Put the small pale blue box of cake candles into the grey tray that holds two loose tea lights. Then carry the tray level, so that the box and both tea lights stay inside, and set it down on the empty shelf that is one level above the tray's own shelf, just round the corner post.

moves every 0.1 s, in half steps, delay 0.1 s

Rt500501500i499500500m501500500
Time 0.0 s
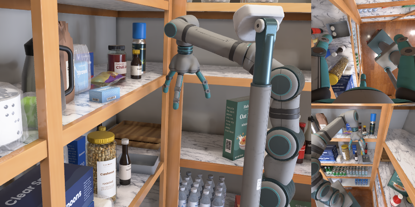C513 R531565581501599515565511425184t500394679i591553679m409553679e601536501

R500498498498508502500t500512500i490494500m510494500
R501498496497520507500
R500496492494534511500t500510499i491495499m509495499
R499494486493548516500t500507499i491495499m509495499
R501494484491554516500t500506500i490495500m510494500
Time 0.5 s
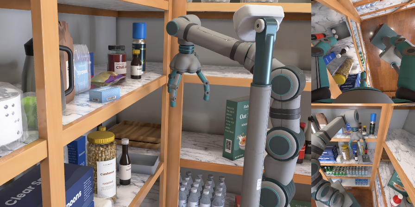C513 R530565580498599512548512413165t500407679i580546679m420546679e601536501

R500492482487556517500t500506500i490494500m510494500
R495490478485558517500t500506500i489494500m511494500
R495486475485558517500t500507500i490494500m510494500
R494486471483556516500t500508500i490494500m510494500
R493484469481556516500t500508500i490494500m510494500
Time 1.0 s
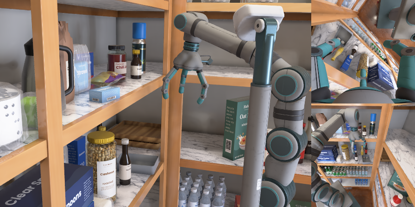C513 R529562573486599505492504400134t500418679i564537679m436537679e604536498

R490480465479556517500t500509500i490494500m510494500
R489476459477554515500t500509500i491495500m509495500
R486474452472552514500t500509500i496497500m504498500
R482470445470550515500t500509500i497498500m503498500
R478462435467548515500t500506500i499500500m501500500
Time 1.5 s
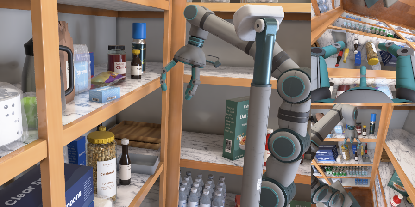C513 R525556561471596494444478420106t500432679i552530679m448530679e609537495

R472454426460546515500t500507499i488493498m512493498
R464452420455544512500t500505500i499500500m501500500
R455450416453540510500i497498500m503498500
R443450414450536507500t500502501i505503501m495503501
R431456417447534503500
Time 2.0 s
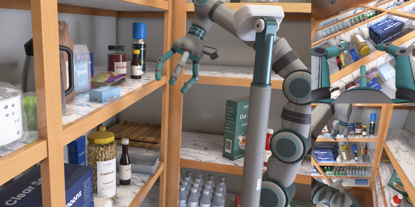C513 R513541536454584472421446471094t500441679i548528679m452528679e612537494

R418462422449532501500
R409466428451528500500
R402472435454526498500
R397476440458526495500
R394482445460522494500
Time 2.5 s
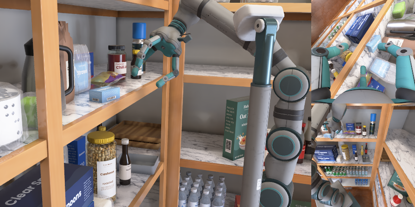C513 R490532517446570454417446515097t500441679i550529679m450529679e606536498

R396486453464520494500
R415492465472516494500
R440494476481510498500
R465496489490506500500
hold
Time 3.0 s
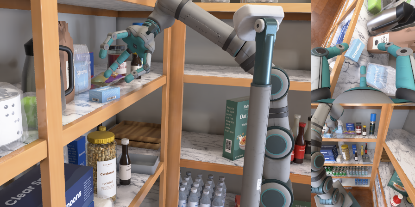C513 R468529506443561445418459540097t500441679i551529679m450529679e592537504

R498500498498500502500
hold
Rt500502500i499499500m501499500
R493508495500498500500t500504499i495497499m505497499
R480522484500496500500t500513498i485491497m515491497
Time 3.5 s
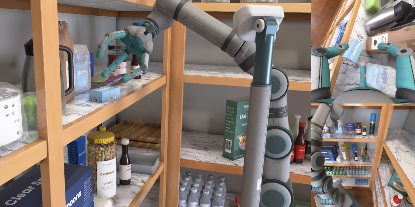C513 R467529506443560444418459540094t500443679i549529679m451529679e591537504

R475534477500494500500t500506499i493496499m507496499
R481538478500494502500t500498501i503501501m497501501
R486538483500496502500t500494501
R493534487
R496528491498498500500
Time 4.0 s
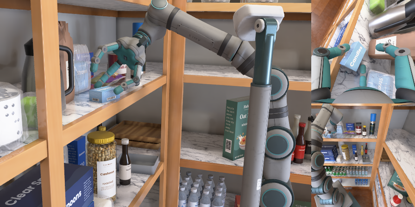C513 R462539501445560442417459537088t500445679i547527679m453527679e591537504

R498522492
R499514496i500501500m500501500
R500504500
hold
hold
R500500500t500502500i498499500m502499500
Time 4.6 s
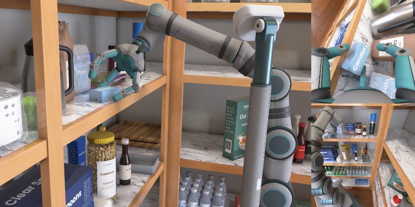C513 R461543499445559441416459536090t500445679i547528679m453528679e592537503

Rt500517500m507496503
hold
Rm507496503
Rm508495502
Rm510494501
Rm511493499
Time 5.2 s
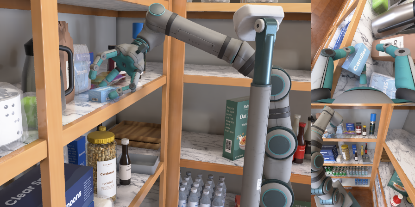C513 R461543499445560441416459536072t500461679i546527679m461523683e592537503

Rm513492498
Rm514492497
Rm514490496
Rt500504499m513489494
Rt500507498
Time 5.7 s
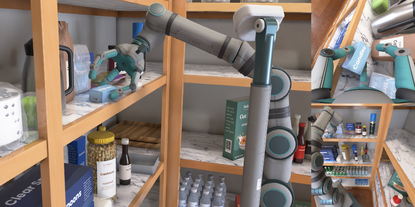C513 R461543499445560441416459536065t500458680i546527679m473519683e592537503

Rt500511497
R500498500t500514496
R500482500
R500462500
R500458500
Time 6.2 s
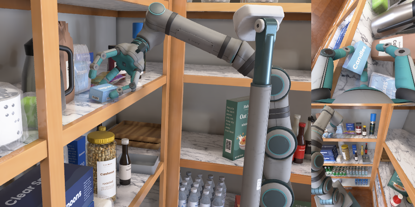C513 R461540499445560441416459536064t500460680i546527679m475520682e591537504

R500466498
R500480498
hold
R500500500
hold
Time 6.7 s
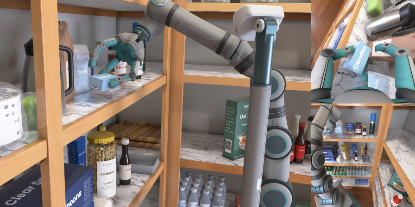C513 R461534499445560441416459536064t500460679i546527679m475520682e589537504

R505498503
R523494511500508500500
R543490519498518500500
R562488523497528505500
R573498525497534505500
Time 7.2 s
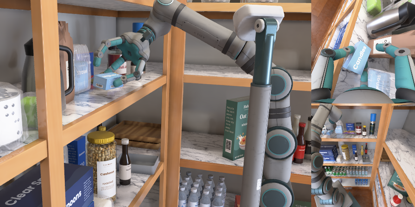C513 R466533502441559444419459542064t500460679i546527679m475520682e596536502

R581500525497536507500
R580506530497538507500
R581510532497540505500
R580524546497542505500
R577538563499544504500
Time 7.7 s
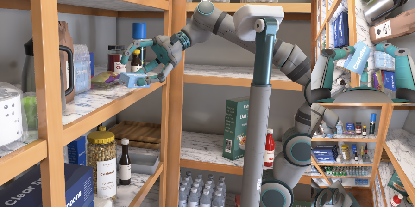C513 R489535512420552469445457571064t500460679i546527679m475520682e635543489

R567550575500540502500
R557556584500536500500
R547562586500532498500
R541564587502528498500
R534566591501528496500
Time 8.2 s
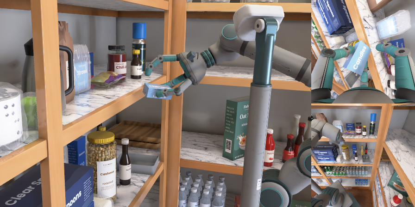C513 R504548532413549495471457586064t500460679i546527679m475520682e646552477

R532568589499526496500
R528570590499524496500
R526568591501522496500
R524570591499522494500
R521570589499522494500
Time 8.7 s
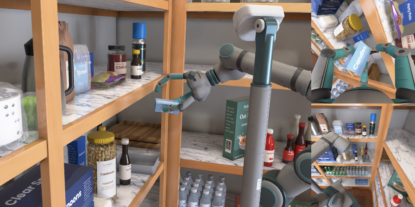C513 R513567558415551515491458590064t500460679i546527679m475520682e637552466

R517572590499522494500
R516572591499522494500
R513574589499522494500
R508576586499524494500
R502578585496524493500e462468551
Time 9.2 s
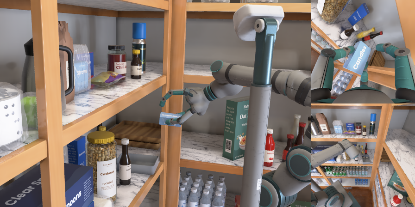C513 R518590586423556532509460591064t500460679i546527679m475520682e622545472

R498578586496522491500
R494584587493522487500
R489582580493522487500
R481578572493522487500
R475572565491520488500
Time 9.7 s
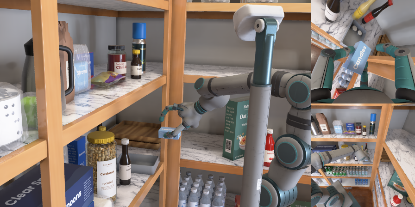C513 R518611608436565542523464591064t500460679i546527679m475520682e611539487

R476556548494516489500
R480536531496510493500
R489516515
R497504503500502500500
R498498500
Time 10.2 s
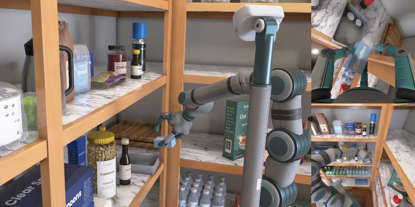C513 R513624619447572544530467590064t500460679i546527679m475520682e601537501

hold
R498502500
R480506502500500498500
R459514507497502495500
R441520511493502495500
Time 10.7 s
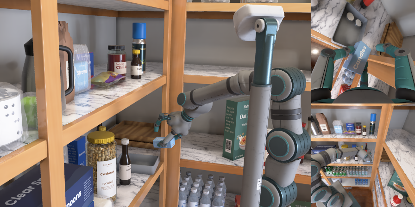C513 R510625620448573544531468590064t500460679i546527679m475520682e598537504

R429526511493502495500
R424528510493502495500
R426530510493502495500
R437536512492502493500
R449544509492502491500
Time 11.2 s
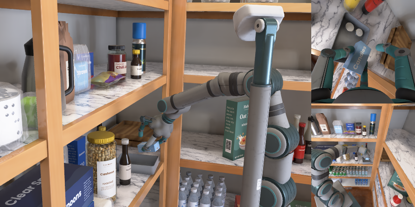C513 R493633622453579540531472591064t500460679i546527679m475520682e587540514

R469548507492502491500
R487550505492500490500
R495542505492500491500
R497534503495500495500
R500526502
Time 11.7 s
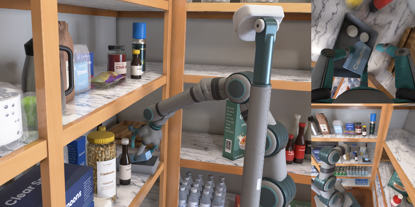C513 R485646624462586534530477593064t500460679i546527679m475520682e575545524

R500520500
R500518500
R502520500
R502514500
hold
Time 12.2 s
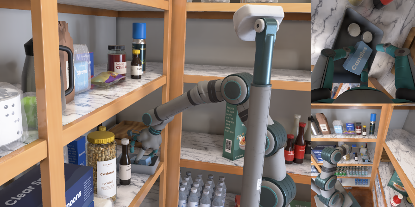C513 R485652624462586533529478593063t500461679i546527679m475521682e573546525

hold
Rt500494500i494496500m493504500
Rt500490500m490506500
Rt500486500
R500500500t500493500m492504500
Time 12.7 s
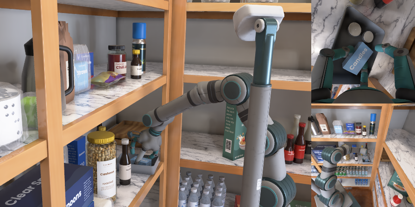C513 R485653624462586533529478593066t500457679i542524679m471523682e573546526

Rt500501500m496498499
Rt500508500m497496498
Rt500510499m499495497
Rt500504500m500498498
Rt500499500m499500499
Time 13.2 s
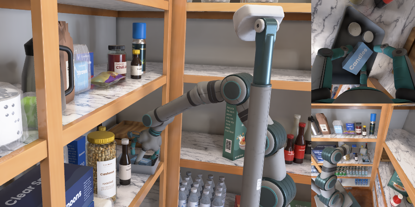C513 R485653624462586533529478593067t500458679i540523679m464521679e573546526

Rt500496500
hold
hold
R500474500
R499450496500498500500
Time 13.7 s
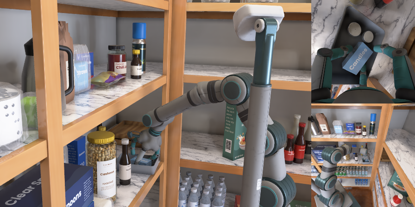C513 R485653624462586533529478593070t500454679i540523679m463522679e573546526

R498440482506486499500
R499446466514472499500
R499456455522458499500
R497474449526450498500
R498486451529448500500
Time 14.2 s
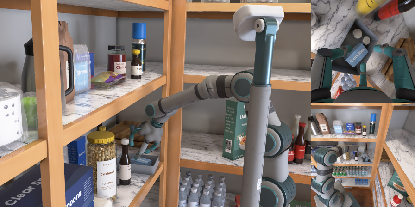C513 R484639617456583534510467594070t500454679i540523679m463522679e581542518

R500490455529450500500
R502498461529452500500
R499502467529456500500
R500506473527460500500
R502512479525462501500e515516493
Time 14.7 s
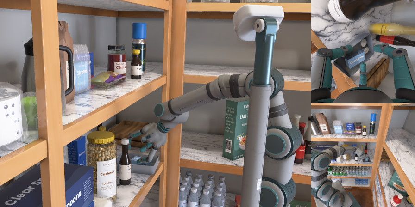C513 R484637605440574532469442575070t500454679i540523679m463522679e589539511

R502516483525464501500e513528495
R501516487521468502500e510524498
R502514491515478501500
R501508496508488500500
R500502500
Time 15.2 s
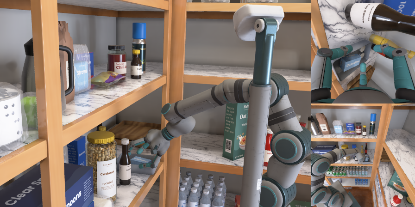C513 R484641601431566528451428550070t500454679i540523679m463522679e592544509

hold
hold
R500506500t500504500i496498500m504497500
R502512500t500512500i490494500m510494500
R502514500i490494500m510494500
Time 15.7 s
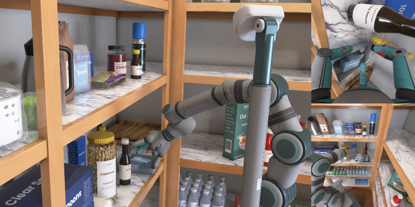C513 R484641601430566527450428548069t500455679i539523679m463522679e592544510

R500512500t500512500i489494500m511494500
R500514500t500511500i489494500m505497500
R500514500t500505500i495497500m505497500
R500512500t500505500i495497500m504498500
R500514500502500502500t500503499i495497498m506497498
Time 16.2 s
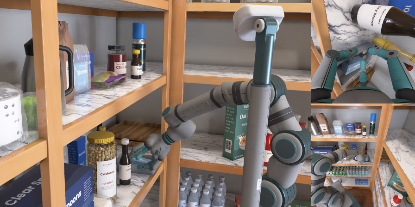C513 R484646601430566527450428548036t500473679i524514679m476514679e590545511

R502516500t500510496i487492493m513492493
R502518500t500503499i495497498m505497498
R500518500t500507497i491495495m509494495
R500522502t500495503i506504504m493504504
R501518504
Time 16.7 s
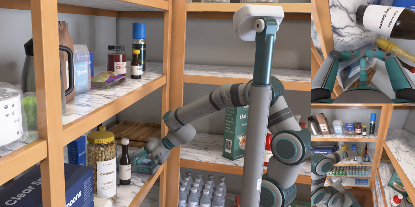C513 R484650601430566528451427547017t500480677i515508675m486508675e590547512

R501518504m491505504
R500510502m496502502
hold
hold
Rt500506500i496498500m505497500
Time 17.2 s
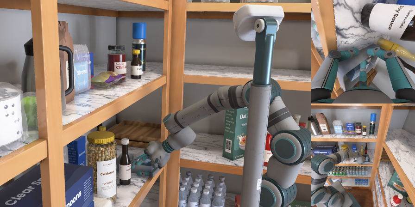C513 R484654602430565528451427547030t500475679i521512679m478513679e588548514

hold
Rt500506499i496497500m506497499
Rt500506499i496497500m506497499
Rt500506500i496497500m505497500
Rt500505500i495497500m504497500
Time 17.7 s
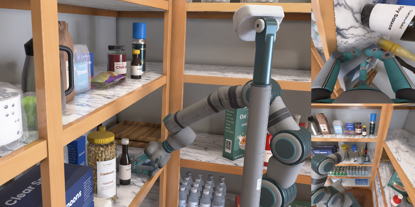C513 R484654602430565528451427547016t500483679i516509679m485509679e588548514

Rt500505500i495497500m504497500
Rt500506500i495497500m501499500
Rt500506499i495497499
Rt500507499i495497500
Rt500506496i494497496m508495495
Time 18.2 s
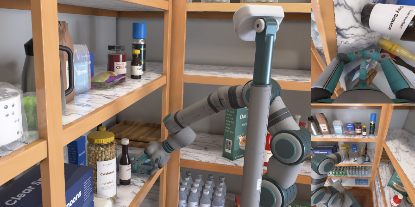C513 R484654602430565528451427547005t500489680i509505679m486508680e588548514

Rt500516490i482490486m522487485
Rt500525482i471483474m533480473
Rt500528480i469481471m536479469
R500496500t500527481i470482472m535480470
R500484500
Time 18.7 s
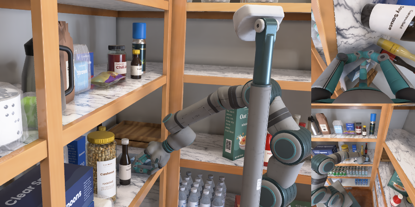C513 R484654602430566528451427548000t500492678i506504677m489507679e588548514

R500472500
R500468500
R500474500
R500484502
hold
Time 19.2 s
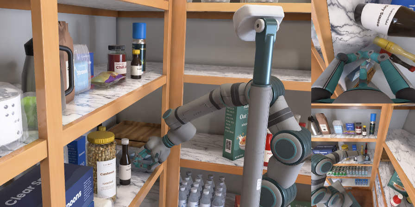C513 R484648602430566527451427548000t500492678i506504677m489507679e590546512

hold
R500498500
R502496500
R513482495
R527466492
R539450490
R548440486
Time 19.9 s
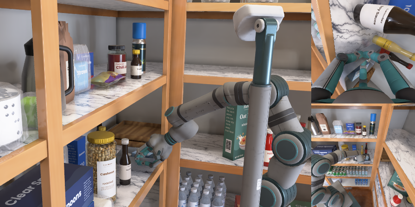C513 R487644601430565528451427548000t500492678i506504677m489507679e593545509

R554430484
R556428484
R556426484502502498500
R556426484502506498500
R553424482500508500500
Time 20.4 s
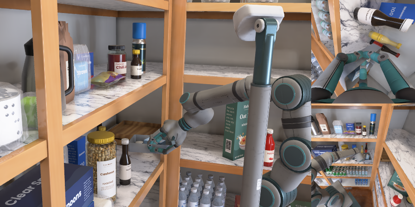C513 R502625596430565528451427548000t500492678i506504677m489507679e607542494

R552424483500508500500
R551422481500510498500
R549420481500514498500
R547418482502516500500
R545418480502520500500
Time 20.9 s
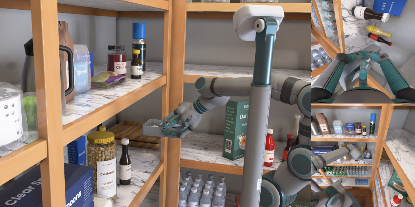C513 R516604591433566534456427553000t500492678i506504677m489507679e621545478

R541416481500522500500
R539416483500524500500
R538414488502526498500
R537412492502526500500
R536412494502528500500
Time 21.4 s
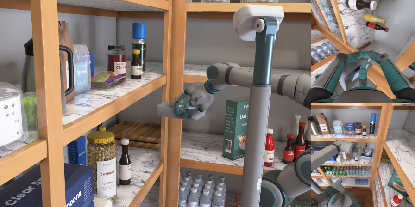C513 R530579587443566549469427561000t500492678i506504677m489507679e636551470

R534412497502528500500
R533410501502528500500
R532410505500530500500
R531412512500530500500
R532414518502530500500
